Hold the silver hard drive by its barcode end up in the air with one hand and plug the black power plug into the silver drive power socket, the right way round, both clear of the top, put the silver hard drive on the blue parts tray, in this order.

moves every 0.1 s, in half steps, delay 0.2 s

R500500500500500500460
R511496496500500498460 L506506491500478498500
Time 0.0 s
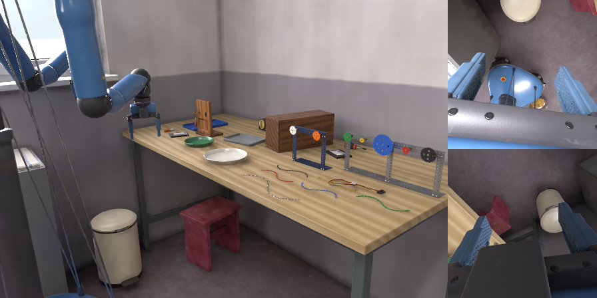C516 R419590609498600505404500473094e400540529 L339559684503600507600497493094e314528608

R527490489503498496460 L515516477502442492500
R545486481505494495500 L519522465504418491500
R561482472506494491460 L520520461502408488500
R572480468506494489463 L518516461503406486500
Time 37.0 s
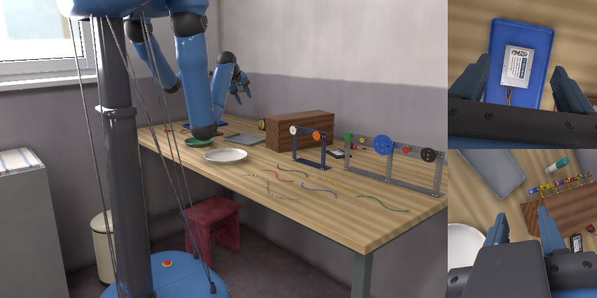C516 R522564660532577555584450520042e479574576 L477586798531593520554500416082e433549712

hold
hold
hold
hold
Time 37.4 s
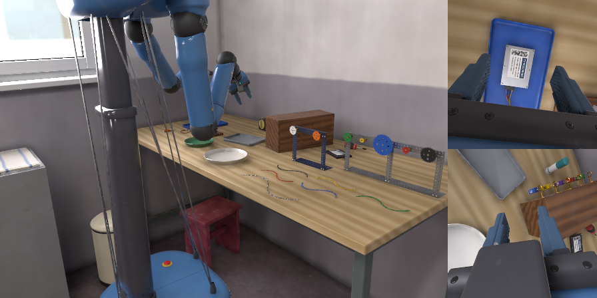C516 R522564660532577555584450520042e479574576 L477586798531593520554500416082e433549712

hold
hold
hold
hold
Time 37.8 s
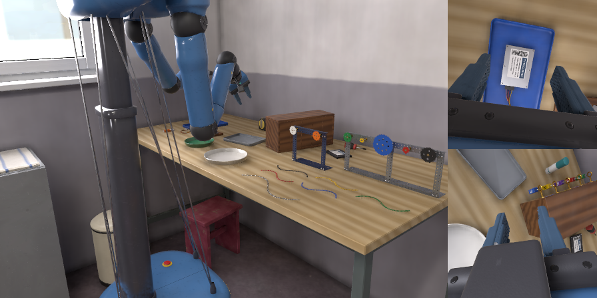C516 R522564660532577555584450520042e479574576 L477586798531593520554500416082e433549712

done
